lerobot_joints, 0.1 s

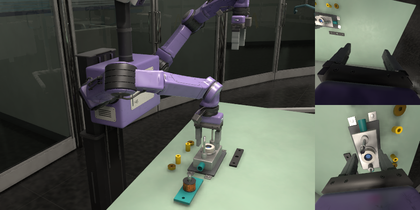R joints 121 34 59 106 -43 -86 -5, 474 -115 82, 0 0 -100, -100 -4 0, 60. L joints 152 35 54 76 8 -139 86, 475 242 392, 0 0 -100, 0 100 0, 94. Torso joints 685. Base. Camera 793 -1079 609, -45 82 -35, 88 47 -3
{"right_j1.pos": 121.4, "right_j2.pos": 34.0, "right_j3.pos": 59.3, "right_j4.pos": 106.2, "right_j5.pos": -42.9, "right_j6.pos": -86.1, "right_j7.pos": -5.3, "right_grip.pos": 63, "left_j1.pos": 152.5, "left_j2.pos": 34.7, "left_j3.pos": 54.5, "left_j4.pos": 75.8, "left_j5.pos": 8.4, "left_j6.pos": -139.1, "left_j7.pos": 85.8, "left_grip.pos": 100, "t1.pos": 684.6, "forward.pos": 0.0, "left.pos": 0.0, "turn_left.pos": 0.0}

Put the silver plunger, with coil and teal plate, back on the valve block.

{"right_j1.pos": 124.8, "right_j2.pos": 44.0, "right_j3.pos": 58.3, "right_j4.pos": 108.4, "right_j5.pos": -41.1, "right_j6.pos": -92.2, "right_j7.pos": -9.5, "right_grip.pos": 44, "left_j1.pos": 152.5, "left_j2.pos": 34.4, "left_j3.pos": 54.4, "left_j4.pos": 75.6, "left_j5.pos": 8.7, "left_j6.pos": -139.2, "left_j7.pos": 85.9, "left_grip.pos": 100, "t1.pos": 683.9, "forward.pos": 0.0, "left.pos": 0.0, "turn_left.pos": 0.0}
